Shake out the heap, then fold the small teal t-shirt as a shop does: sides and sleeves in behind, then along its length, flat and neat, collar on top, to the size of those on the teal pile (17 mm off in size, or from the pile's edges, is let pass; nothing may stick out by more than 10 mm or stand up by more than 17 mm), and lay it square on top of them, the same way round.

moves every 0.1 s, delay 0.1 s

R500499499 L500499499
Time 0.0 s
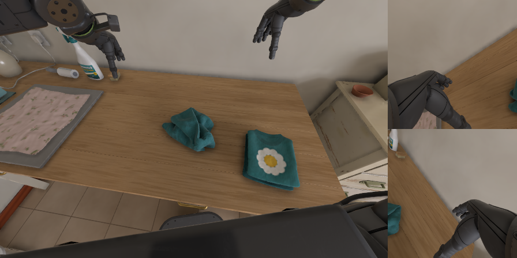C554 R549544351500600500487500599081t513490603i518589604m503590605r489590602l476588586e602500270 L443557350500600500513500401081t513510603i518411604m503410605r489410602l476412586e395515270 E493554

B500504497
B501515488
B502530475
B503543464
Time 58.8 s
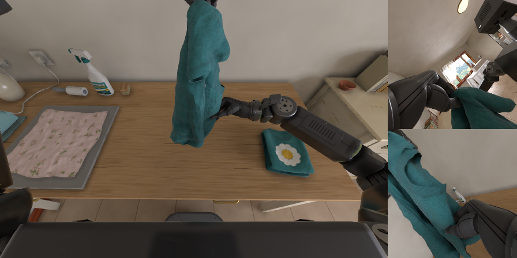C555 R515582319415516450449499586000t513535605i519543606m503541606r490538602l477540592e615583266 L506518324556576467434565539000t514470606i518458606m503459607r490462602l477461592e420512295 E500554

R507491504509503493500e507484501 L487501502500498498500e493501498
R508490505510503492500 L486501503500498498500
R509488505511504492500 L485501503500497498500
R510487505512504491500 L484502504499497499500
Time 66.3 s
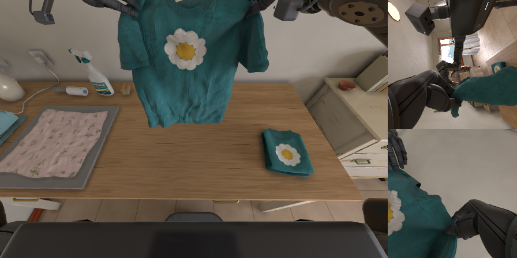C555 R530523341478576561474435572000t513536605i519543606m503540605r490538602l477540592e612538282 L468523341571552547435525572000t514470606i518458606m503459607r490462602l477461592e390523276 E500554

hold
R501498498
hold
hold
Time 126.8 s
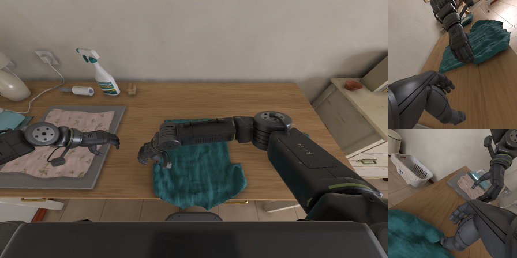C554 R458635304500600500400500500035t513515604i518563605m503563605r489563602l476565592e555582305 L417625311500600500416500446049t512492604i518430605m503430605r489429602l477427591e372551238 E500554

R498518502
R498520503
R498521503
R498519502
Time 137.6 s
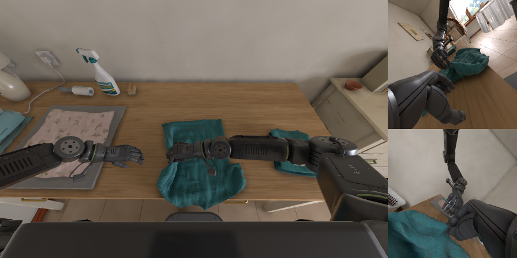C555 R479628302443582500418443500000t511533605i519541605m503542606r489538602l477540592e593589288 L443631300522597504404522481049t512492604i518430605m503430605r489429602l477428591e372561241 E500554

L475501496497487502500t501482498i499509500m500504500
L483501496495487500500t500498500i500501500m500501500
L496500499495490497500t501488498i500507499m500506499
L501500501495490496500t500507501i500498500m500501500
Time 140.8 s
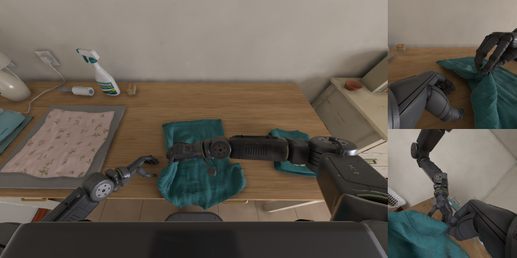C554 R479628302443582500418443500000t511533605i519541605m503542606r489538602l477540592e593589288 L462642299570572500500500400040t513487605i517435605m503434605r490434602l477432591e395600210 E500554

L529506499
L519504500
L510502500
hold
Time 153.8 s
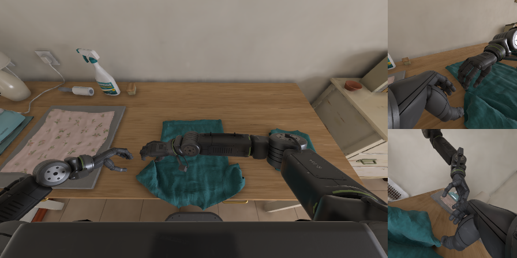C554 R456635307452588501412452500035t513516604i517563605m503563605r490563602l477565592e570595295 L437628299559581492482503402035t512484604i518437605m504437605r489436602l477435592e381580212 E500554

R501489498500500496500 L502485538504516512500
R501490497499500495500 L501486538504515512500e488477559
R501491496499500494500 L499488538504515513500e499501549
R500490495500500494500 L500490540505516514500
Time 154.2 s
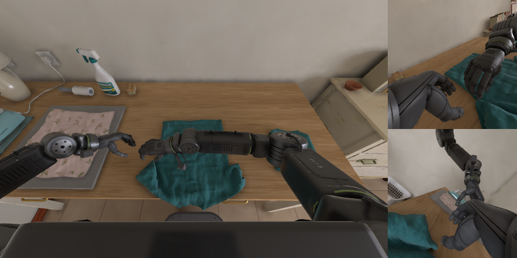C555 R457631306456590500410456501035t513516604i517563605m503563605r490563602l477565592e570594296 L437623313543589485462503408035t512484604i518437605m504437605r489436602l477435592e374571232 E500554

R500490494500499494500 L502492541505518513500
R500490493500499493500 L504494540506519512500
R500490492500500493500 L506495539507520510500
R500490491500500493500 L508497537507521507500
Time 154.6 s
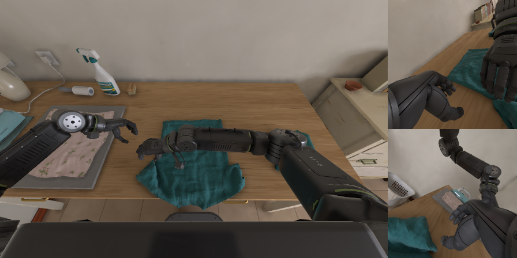C554 R457629305462593500407462500035t513516604i517563605m503563605r490563602l477565592e568593297 L436621325528594483446500416035t512484604i518437605m504437605r489436602l477435592e379581246 E500554

R500491490500500493500 L510498535507522505500
R501492490500500493500 L512500533507522504500e522509542
R501493490500500493500 L515501532508521504500e520501541
R501493489500500494500 L517503531508520504500e519496540
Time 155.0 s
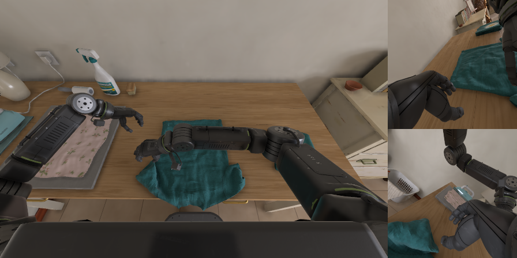C555 R457626301471596500404471500035t513516604i517563605m503563605r490563602l477565592e566591298 L439621338516597485424502435035t512484604i518437605m504437605r489436602l477435592e387588261 E500554

R500494489500500494500 L518504530507520504500e520495539
R500495488500500494500 L519505528507519504500e521494538
R500495488500500494500 L520505527507518504500e522492536
R500496488500500494500 L520506525506517504500e523491534
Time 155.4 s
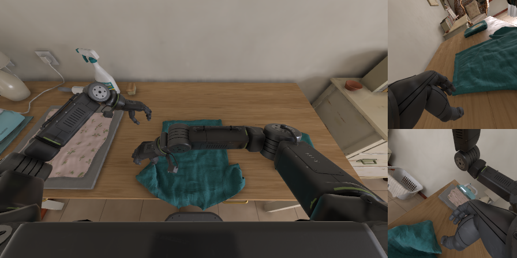C555 R457624298478598500402478500035t513516604i517563605m503563605r490563602l477565592e564590300 L445623348509599489411503454035t512484604i518437605m504437605r489436602l477435592e393587274 E500554

R500496488500500495500 L520506523506516503500e523491532
R501497489500500495500 L519507521505515503500e523490530
R501498490500500495500 L519508520505514503500e522489527
R500498490500500496500 L518508518505513503500e522489525
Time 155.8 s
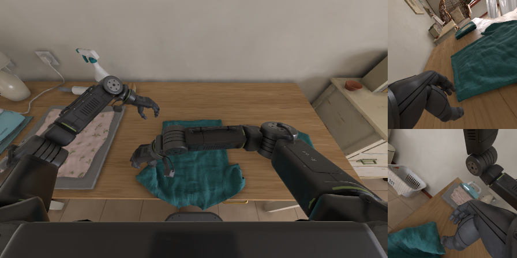C555 R457623294484599500401484500035t513516604i517563605m503563605r490563602l477565592e561589300 L451626357504600494404502472035t512484604i518437605m504437605r489436602l477435592e401584284 E500554

R500498491500500496500 L516508516505512503500e522492522
R500498491500500497500 L514507514504511502500e522494519
R501499493500500497500 L512505510503508502500
L508503506502505501500
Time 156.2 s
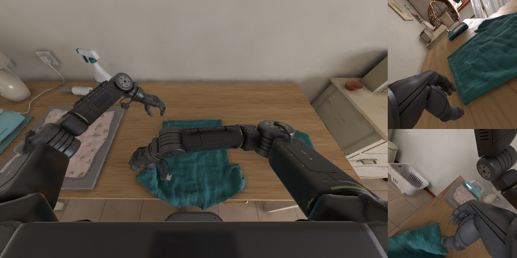C555 R457623292488599500401488501035t513516604i517563605m503563605r490563602l477565592e559588301 L455628362501600498401500484035t512484604i518437605m504437605r489436602l477435592e408581292 E500554

L504501502
hold
hold
hold
R495502499 L501502498
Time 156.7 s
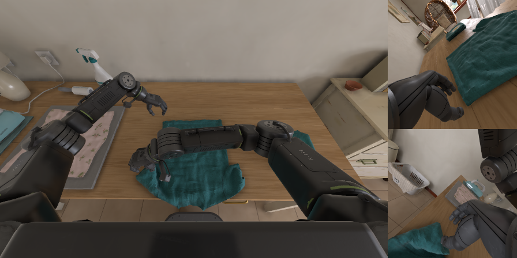C555 R457623291490600500400490501035t513516604i517563605m503563605r490563602l477565592e558588301 L457629364500600500401500488035t512484604i518437605m504437605r489436602l477435592e410580294 E500554

R488506499500499499500 L502506498
R481510499500499498500 L502510497
R478513500500500497500 L502512496
R476517501501500496500 L501515496
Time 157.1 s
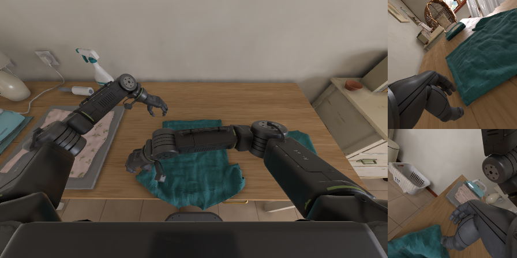C555 R452625291492600499400492500035t513516604i517563605m503563605r490563602l477565592e554588301 L457632363500600500401500488035t512484604i518437605m504437605r489436602l477435592e411581294 E500554

R476520501501500496500 L502516496
R479522500501500496500 L502518497501499500500
R482524499500500496500 L502518497
R487526499500500496500 L501518498
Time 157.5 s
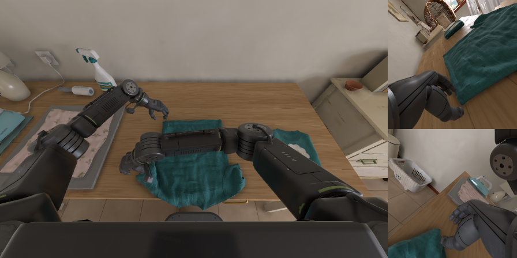C555 R445632292497600500400497500035t513516604i517563605m503563605r490563602l477565592e545589300 L457638363500600500401500488035t512484604i518437605m504437605r489436602l477435592e412584293 E500554

R492526499 L501518499
R496526499e493517487 L501517499
R498525499e496519486 L502516499
R499523499 L501513498
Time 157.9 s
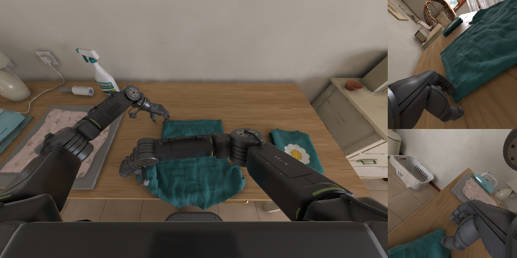C555 R442641292500600499400500500035t513516604i517563605m503563605r490563602l477565592e540592297 L458644363500600500401500488035t512484604i518437605m504437605r489436602l477435592e414586292 E500554

R500519499501500500500 L501510498
R501513499 L500506499
R501506499
L501500499
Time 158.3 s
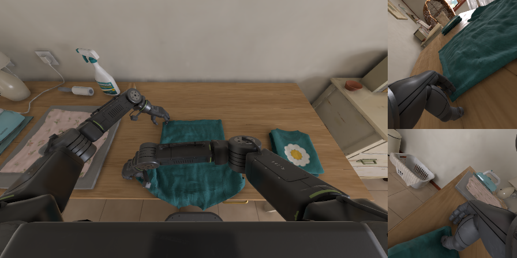C555 R441647292500600500400500500035t513516604i517563605m503563605r490563602l477565592e539597294 L458647363500600500401500488035t512484604i518437605m504437605r489436602l477435592e415588292 E500554

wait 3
R501500499 L501500499m500499500
R501501499 L501501499
R501502499 L501502499
R501503499 L501502499
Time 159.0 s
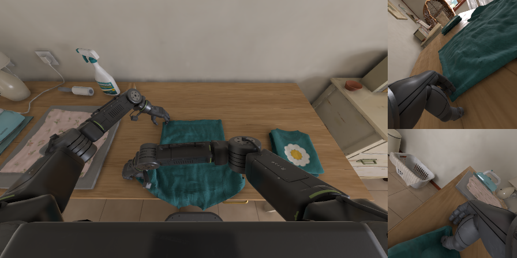C555 R441648292500600500400500500035t513516604i517563605m503563605r490563602l477565592e539597293 L458648363500600500401500488035t512485604i518437605m504437605r489436602l477435592e415588293 E500554

Rt500499501 Lm499499501
Rt500499501
R501502500
R501502500 L500502499m500498501
hold
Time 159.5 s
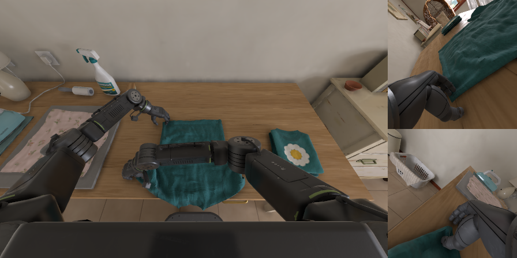C554 R441648292500600500400500500035t512515605i517563605m503563605r490563602l477565592e538597294 L458648363500600501401500488034t512485604i517438605m503438605r489436602l477435592e416588293 E500554

Li500499501
Lm500497501
hold
Rt501499500 Li501498500
hold
Rt501505500i500496500m500495500r500495500l500494500 Lt500495500i500506500m500504500r500505500l500505500
Li500505500
Ri500496500m500495500r500495500l500495500 Lt500495500i500506500m500505500r500505500l500505500
Rt500506499i500496500m500495500r500495500l500495500 Lt500496500i500507499m500505500r500505500l500505500
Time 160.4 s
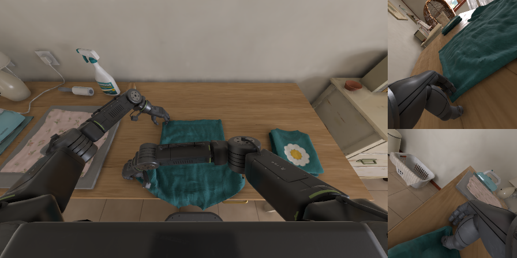C554 R441648292500600500400500500031t512516605i517560605m503560605r490560602l477561592e538597294 L458648363501600501401501488029t513481604i518440606m503440605r489440602l477439592e415588293 E500554

R500502500i500496500m500495500r500496500l500495500 L499501499t500496500i500506500m500504500r500505500l500505500
R500501500t500506500i500496500m500495500r500496500l500495500 Lt500496500i500506500m500504500r500505500l500505500
Ri500496500m500495500r500496500l500495500 Lt500496500i500505500m500504500r500505500l500506500
R501502499t500505500i500496500m500495500r500496500l500495500 Lt500496500i500506499m500504500r500505500l500506500
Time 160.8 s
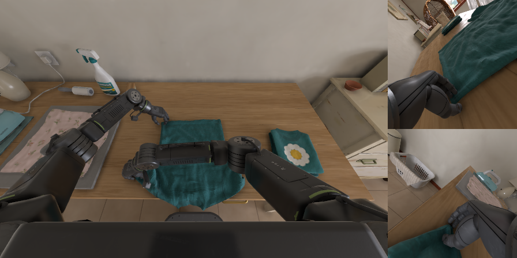C554 R441648292500600500400500500022t512520604i517556605m503554605r490555602l476555592e538597294 L458648363500600501401501488019t513477604i518445606m503445605r489446602l476445592e415588293 E500554

Rt500506500i500496500m500495500r500495500l500495500 Lt500496500i500506500m500504501r500505500l500506500
R501502499t500506500i500496500m500495500r500495500l501495500 Lt500496500i500505500m500504501r500505500l501506500
Rt501507500i500496500m500495500r500495500l501495500 Lt500496500i500506500m500504500r500505500l501506500
R500502500t501507499i500495500m500495500r500495500l500495500 Lt500495500i500507500m500505500r500505500l500506500
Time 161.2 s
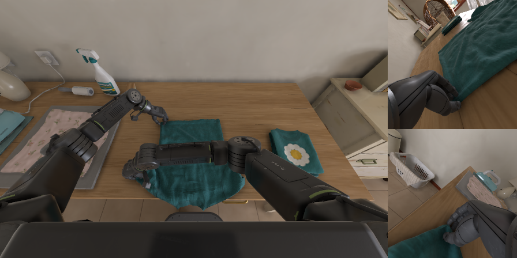C554 R441648292500600500400500500012t512524605i517551605m503547605r490549602l477548592e538597294 L458647363500600501401500488008t513472604i518451606m503451605r489452602l476452592e415588293 E500554

Rt501508499i500495500m500495500r500495500l500495500 Lt500495500i500507499m500505500r500505500l500506500
Rt501507500i500495500m500495500r500495500l500495500 L500502498t500495500i500507498m500505500r500505500
Ri500495500m500495500r500495500 Lt500495500m500505500r500505500
Rt500501499i500494499r500496500 Lt500494500m500505500
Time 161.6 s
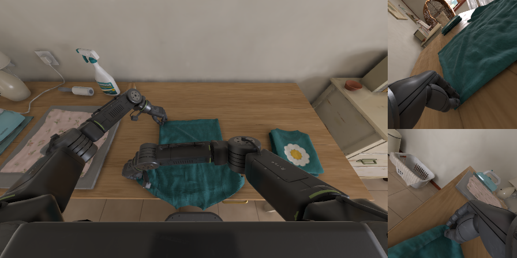C554 R441648292500600500400500500001t512530605i517545606m503542606r489543602l477542592e538597294 L458648363500600501401500488000t513467605i518458605m503457605r489458602l477459592e415588293 E500554

Ri500494498r500497500 L499502499t500492499
R501501500t502518494i499492497m501495497 Lt501489496i499503499m500502499
R501501500t504531487i498487494m502492495 Lt503475490i498512495m501506497
R501502500t506540478i498481490m502489493 Lt505464480i497519490m501510494
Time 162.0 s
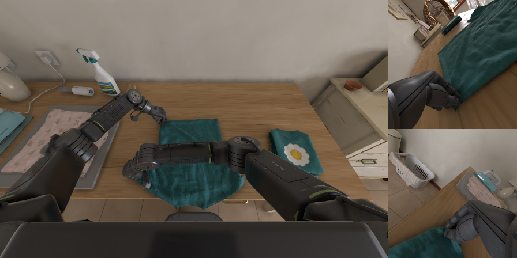C554 R441648292500600500400500500000t512529605i518541605m503539606r489539602l477540592e538597294 L458648363500600501401500488000t512465606i518459605m503460605r489462602l477460592e415588293 E500554

Lt507464478i498522488m501510494
Rt505536478
R501501499i497479489m502488493 Lt507467479i497520489
hold
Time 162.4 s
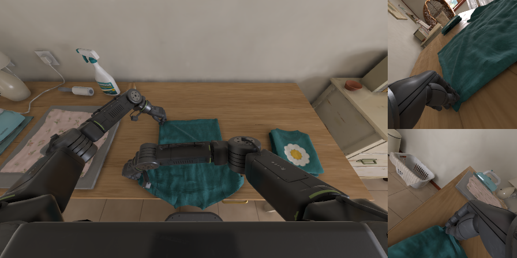C554 R441648292500600500400500500000t512536604i518543606m503540606r489538602l477540592e538597294 L457648363500600501401500488000t511457603i518460605m503461605r489462602l477460592e415588293 E500554

Lt506469480
hold
Lt506471481
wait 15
R501496499500500501500 L501499499500500501500
R502491499500500502500 L501497499500500502500
R503485500500501504500 L501494499
R505480500500501505500 L502492499499500503500
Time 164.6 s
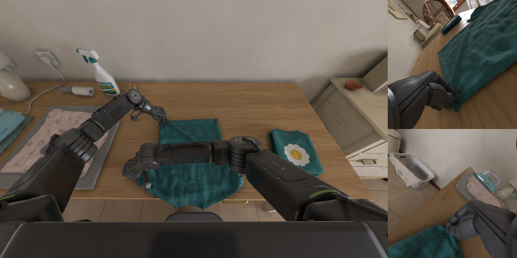C555 R441647292499600500400499500000t512536604i518544606m503540606r489538602l477540592e539597294 L458648363499600501401499488000t512455602i519460605m503462605r489462602l477460592e415588293 E500554

R507477499500501506500 L504490498499500503500
R509475499500500506500 L505489498500501504500
R511474499500500507500 L505488499500501504500
R514473500500500507500 L506487499500500504500
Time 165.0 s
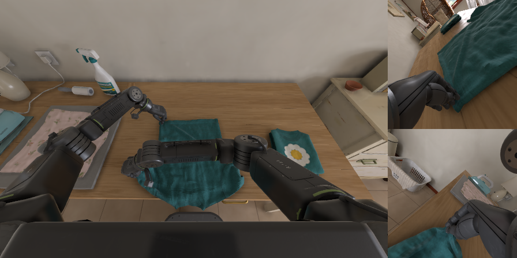C555 R443641292494600500400494500000t512536604i518544606m503540606r489538602l477540592e544597295 L458645362497600500401497488000t512454602i519460605m503462605r489462602l477460592e415586293 E500554

R518473500500500508500 L508487499500500504500t501507502i499499500m500498500r500498500l500499500
R522473500500500508500 L509487499500500505500t501509502m500497500r500496500l500496500
R525474500500500508500 L510488499500500505500i499500500m500497500
R527476500500500508500 L512489499500500505500t501496497i499506498m500501499
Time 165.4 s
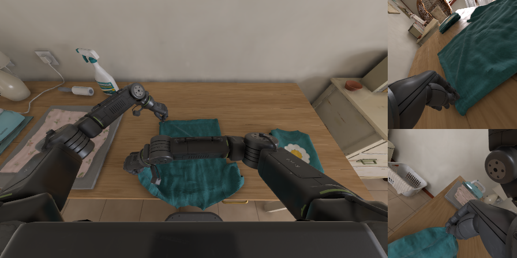C555 R448631292484599500401484501000t512536604i518544606m503540606r489538602l477540592e552596296 L460641363491600500401491488000t512457603i518458605m503460605r489460602l477459592e415585294 E500554

R529478500500500508500 L513490499500500504500t501497498i500506498m500501500
R530480500499500508500 L513490500500500504500t500502500i500502499m500500501
R531484500499500508500 L513491500500500504500t499506501i500499500m500498501
R530487500500499507500 L513493500500500504500t499504500i501500500m500499500
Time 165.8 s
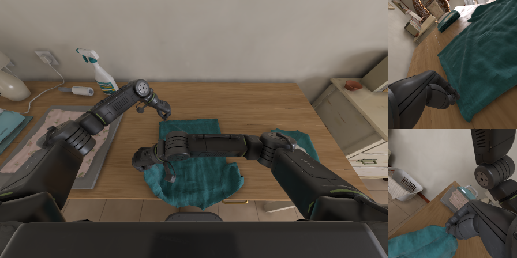C555 R457623292475597500403475501000t512536604i518544606m503540606r489538602l477540592e564595296 L464638363486599500402486488000t512457602i519459605m503460605r489458602l477456592e416583296 E500554

R529490500500499507500 L513494499500500504500t499503500
R528492500500500506500 L512495499500500504500i500501500
R526494500500500506500 L511496499500500504500
R524495500500500505500 L510497499
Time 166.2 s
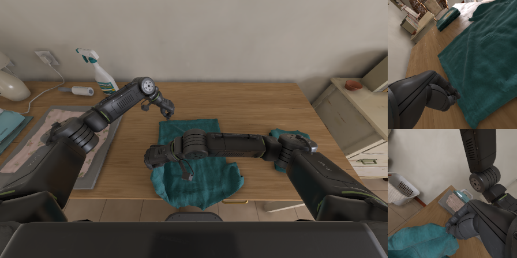C555 R466619293467594500406467500000t512536604i518544606m503540606r489538602l477540592e576594293 L467636363481598500402481488000t512458601i520458605m503461604r489458602l477456592e418582298 E500554

R521496500500500504500 L510498499500500502500t498503500
R518498500500500504500 L508498499500500502500i501500500
R512499499 L505499499m500498501
hold
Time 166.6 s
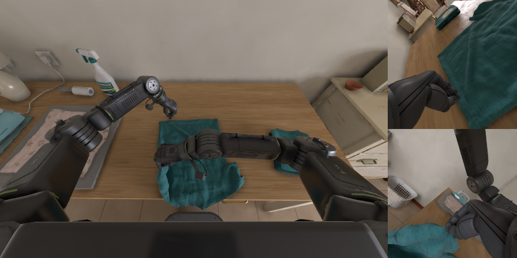C555 R473618293462593500407462501000t512536604i518544606m503540606r489538602l477540592e585593290 L470635363478598499403478488000t512459600i520458605m503461604r489458602l477456592e420581299 E500554

L501499499i500499500
Lt497503500
hold
hold
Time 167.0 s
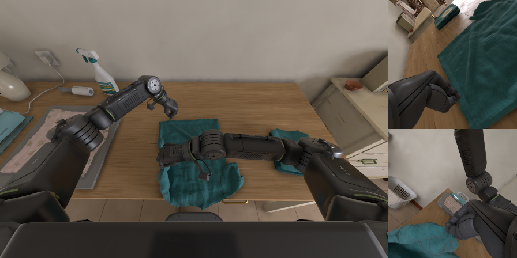C555 R474618293461592500408461500000t512536604i518544606m503540606r489538602l477540592e587593289 L471635363477597499403478488000t512459600i521459605m503461604r489458602l477456592e421581299 E500554

Li501497501
hold
R499500499 Lt497503500
hold
hold
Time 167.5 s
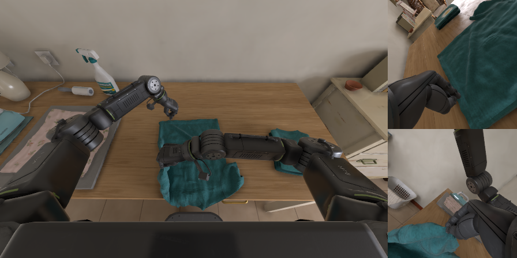C555 R474618293461592500408461500000t512536604i518544606m503540606r489538602l477540592e587593289 L471635363478597499403478488000t512460599i521458606m503461604r489458602l477456592e421581299 E500554

hold
L498499499501500499500t497501500i501499500m499498501
L496499498501500498500t496507501i502495501m499493502r500495500l499495500
L495499498501500497500t496518503i502486503m499487502r500491500l499491500
L494499498500500497500t496524502i502481503m499480502r500481501l501486500
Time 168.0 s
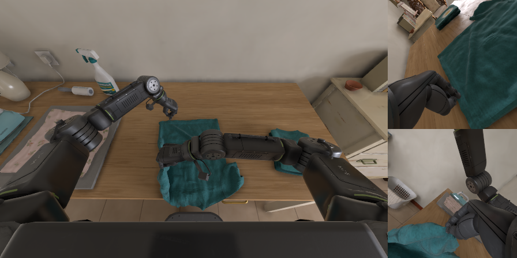C555 R474618293461592500408461500000t512536604i518544606m503540606r489538602l477540592e586593289 L470635363478598500403479488000t512461599i521458605m503460604r489457602l477455592e420581299 E500554

L493500498500500496500t499519502i501483502m501489500r500486500l500488500
L492500497500500496500t501509501i498490500m501491500
L492500497500500495500t502503502i498494499l500494499
L491499497500500495500t502500501i499493499m500497500r500499500
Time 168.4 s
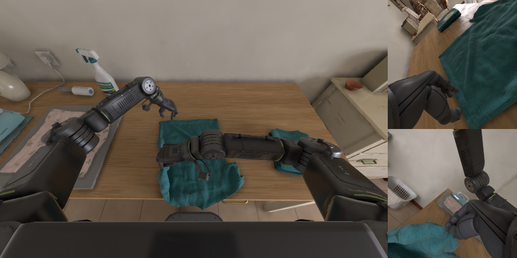C555 R474618293461592500408461500000t512536604i518544606m503540606r489538602l477540592e586593289 L468635363483599500402483488030t509484602i521442609m503441606r489440602l476440592e418582297 E500554

L491499498501500495500i499494499
L491500498501500495500t501499501i499495499
L490500498501500494500t501499501i499496499
L490500497500500494500i499496498
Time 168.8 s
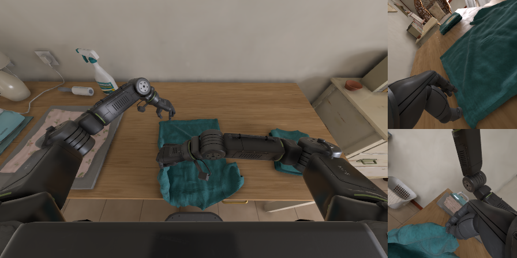C555 R474618293461592500408461500000t512536604i518544606m503540606r489538602l477540592e586593289 L465635362489599501401489488031t511484604i519440609m503439606r489439602l477437591e415583296 E500554

L491500497500500493500t501499500
L491501497500500493500t501499501i499498498
L491501497501500493500i499502498
L491501498501500493500t501499500
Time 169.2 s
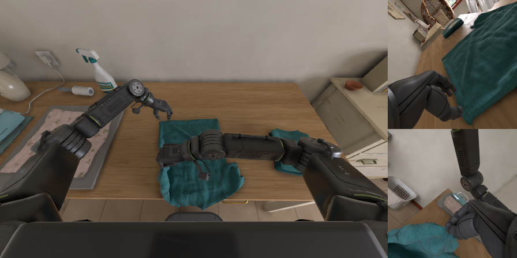C555 R474618293461592500408461500000t512536604i518544606m503540606r489538602l477540592e586593289 L462636362497600501401497488032t512483604i518437607m503439606r489439602l477437591e413584293 E500554

L492501498501500493500i500502499
L492501498500500493500
L493501498500500493500
L493502498500500494500
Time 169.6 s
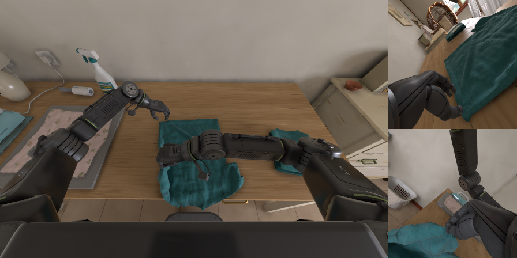C555 R474618293461592500408461500000t512536604i518544606m503540606r489538602l477540592e587593289 L460636361505600502401505488029t512482604i518440605m503439606r489439602l477437591e411586291 E500554

L494502498501500494500
L495502499501500494500
L496504499501500495500
L496506499
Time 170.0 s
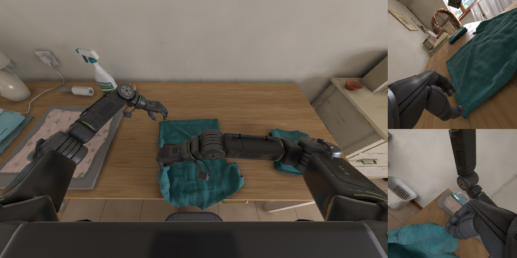C555 R474618293461592500408461500000t512536604i518544606m503540606r489538602l477540592e587593289 L458637361512599502402513488030t512482604i518440605m503439606r489439602l477437591e410587290 E500554

L496510499500500498500
L497513499e504501502
L498515499
L499515499
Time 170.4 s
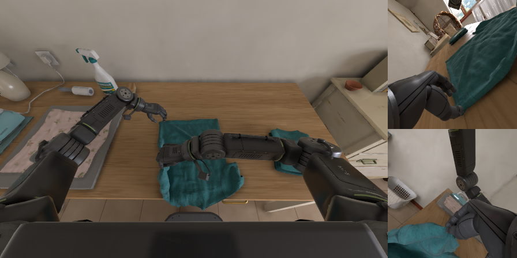C555 R474618293461592500408461500000t512536604i518544606m503540606r489538602l477540592e586593289 L457641361515599502402515488030t512482604i518440605m503439606r489439602l477437591e410589289 E500554

L499513499
L500512499
L500510499
L501508498
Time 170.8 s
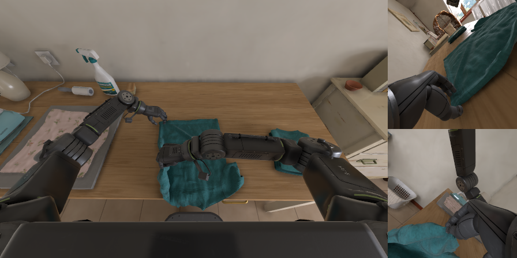C555 R474618293461592500408461500000t512536604i518544606m503540606r489538602l477540592e586593289 L456645361515599502402515488030t512482604i518440605m503439606r489439602l477437591e412590290 E500554

hold
hold
L500500499
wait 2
Lt500501501
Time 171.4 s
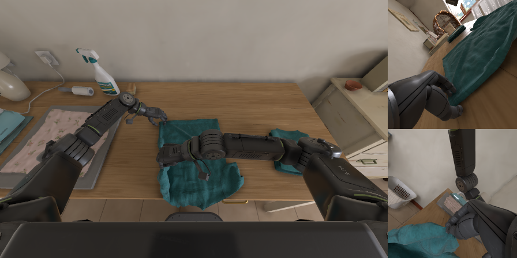C555 R474618293461592500408461500000t512536604i518544606m503540606r489538602l477540592e586593289 L456647361515599502402515488029t513481604i518440605m503439606r489439602l477437591e413590290 E500554

hold
L501501499
L501502499
Lt500502500
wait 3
L500501499500500500500
Lt500502500
hold
hold
Lt500497501i500505500m501506500r500506500l500506500
Lt499496500
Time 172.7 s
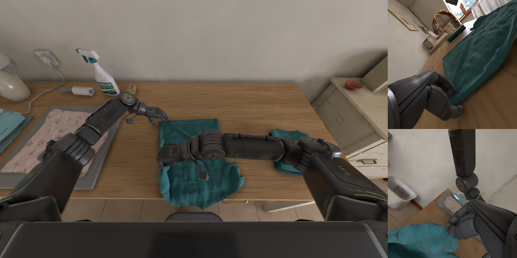C555 R474618293461592500408461500000t512536604i518544606m503540606r489538602l477540592e586593289 L456647362514599502402515488030t513482604i518440605m503439606r489439602l477437591e413590290 E500554

Lt499496500i500506500m500506499r500506500l500506500
Lt500494500i500506500m500506500r500506500l500505500
Lt500495500i500506500m500506500r500506500l500505500
Lt500495500i500506500m500505500r500506500l500505500
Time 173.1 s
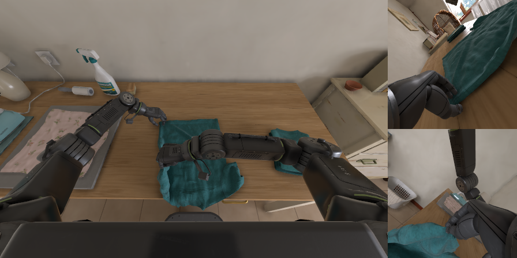C554 R474618293461592500408461500000t512536604i518544606m503540606r489538602l477540592e587593289 L456647362514599502402515488019t513478605i518447606m503447605r489447602l476444591e413590290 E500554

Lt500494500i500506500m500506500r500506500l500504500
L501501498t500494500i500506500m500506500r500506500l501504500
Lt500494500i500506500m500506500r500506500l501504500
Lt500494500i500507499m500506500r500506499l500504500
